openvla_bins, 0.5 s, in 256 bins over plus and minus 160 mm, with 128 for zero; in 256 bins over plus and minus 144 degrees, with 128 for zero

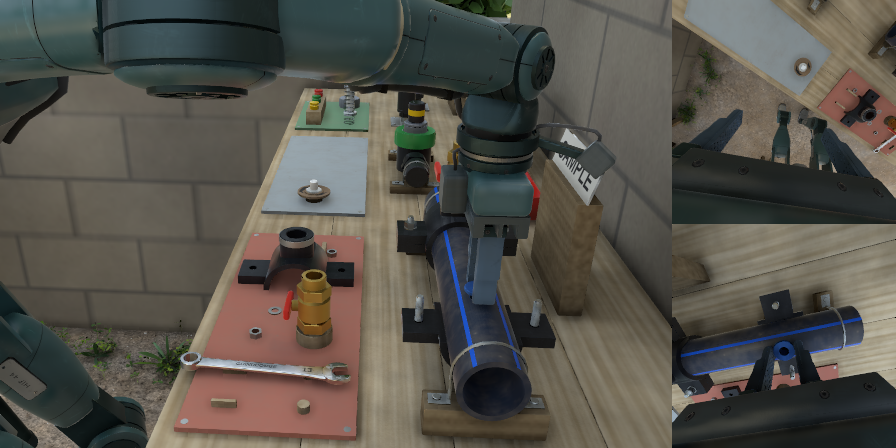R 140 55 618, 0 90 43, -5 43 -90, 28. L -125 -285 959, -1 91 42, 30 41 -86, 110. Base. Camera 413, 1 -91 -42

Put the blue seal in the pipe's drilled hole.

129 124 126 128 128 128 42 128 128 128 128 128 128 255 128 128 128
